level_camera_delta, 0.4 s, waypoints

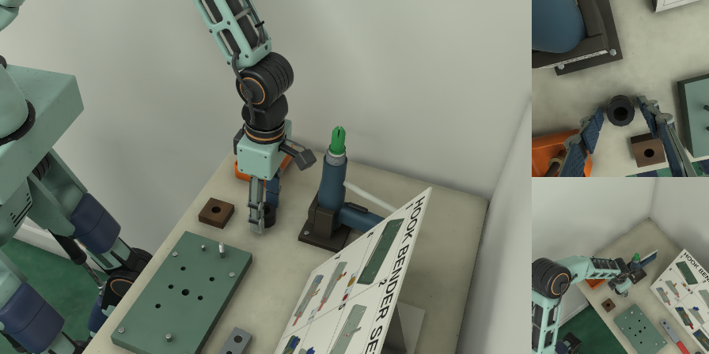R -4 764 717, 0 100 0, -39 -1 -92, 60. Base. Camera 791, 0 69 72, 100 0 0

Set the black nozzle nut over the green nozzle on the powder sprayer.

R500500500500500500470
